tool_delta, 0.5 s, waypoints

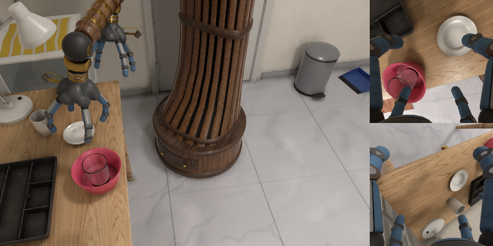R -306 748 1007, -8 87 -49, -72 -39 -58, 195, tips 0 -110 179, 109 0 179, 0 109 179, -109 0 179. L -362 749 706, -20 97 -13, -53 0 85, 151, tips 0 87 179, 82 0 179, 0 -83 179, -82 0 179. Camera 897, 0 73 68, 100 0 0

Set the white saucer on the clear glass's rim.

R500500500t500500500i500500500m500501500r500500500 L492582554500476500490t500492500i498500500m500504499r503500500
